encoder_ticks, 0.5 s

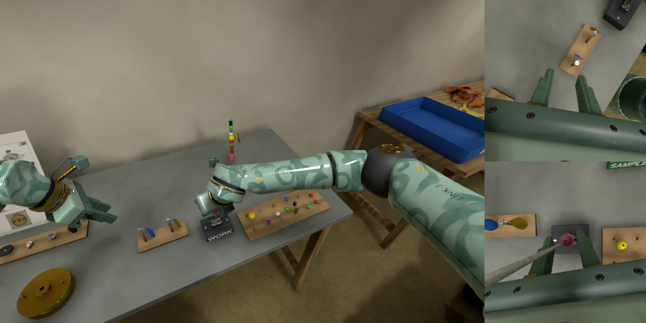R joints 75 22 -95 97 -156 78 42, 508 -24 964, 44 17 -88, 35 -94 -1, 35. L joints 52 52 -52 97 -127 84 -50, 513 245 1006, 23 -40 -89, -86 -50 0, 35. Torso joints 419. Base. Camera 123 -19 1464, 73 -17 -66, -22 -97 0
2907,2295,967,3153,270,2941,2527,35,2643,2634,1460,3146,607,3008,1476,35,419,0,0,2048

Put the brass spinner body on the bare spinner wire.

2888,2425,939,3340,188,2985,2602,23,2643,2634,1459,3146,607,3008,1476,34,419,0,0,2048
